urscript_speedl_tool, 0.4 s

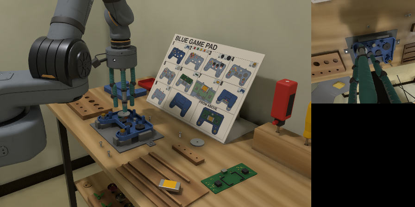R -108 412 920, 1 100 -4, 94 -3 -35, 49. Base. Camera 486, 0 41 91, 100 0 0

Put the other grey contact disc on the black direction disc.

speedl(in_tool([-0.033, 0.205, -0.023, 0.03, 0.02, 0.00]), a=5)
rq_move(98)
set_base([0.000, 0.000, 0.000])
